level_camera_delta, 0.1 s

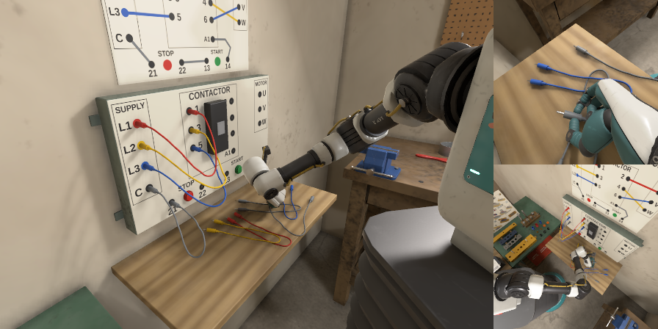R 71 518 859, -27 72 63, 93 38 -4, 1, tips 18 34 107, 19 56 108, 6 45 63, -11 43 55, -22 42 51. Base. Camera 549, -1 41 91, 100 2 0

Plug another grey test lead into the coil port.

R499500500500500500499t501508496i501493496m500500500r500500500l500500500 B500500500
